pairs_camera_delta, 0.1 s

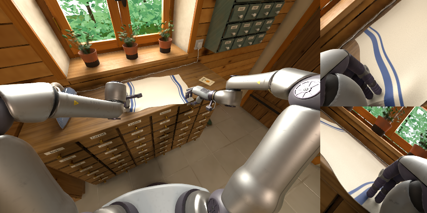R 190 -42 728, -26 38 89, -57 -80 18, 34, tips 17 26 137, 25 76 138, 6 76 138, -13 69 134. L -191 7 668, 0 67 74, 35 70 -63, 23, tips 17 -31 137, 24 -69 138, 6 -71 138, -13 -65 134. Camera 1443, 0 -68 -74

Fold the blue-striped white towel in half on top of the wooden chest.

R: position x=-1 y=+3 z=-3 rotation rx=-0.3 ry=+0.0 rz=-0.3 grip=-10 thumb thumb_x=+0 thumb_y=+5 thumb_z=+0 index index_x=-1 index_y=-6 index_z=+0 middle middle_x=+0 middle_y=-5 middle_z=+0 ring ring_x=+1 ring_y=-6 ring_z=+0 | L: position x=+0 y=+3 z=+1 rotation rx=-0.5 ry=+0.0 rz=+0.0 grip=-10 thumb thumb_x=+0 thumb_y=-5 thumb_z=+0 index index_x=-1 index_y=+7 index_z=-1 middle middle_x=+0 middle_y=+5 middle_z=+0 ring ring_x=+1 ring_y=+6 ring_z=+0
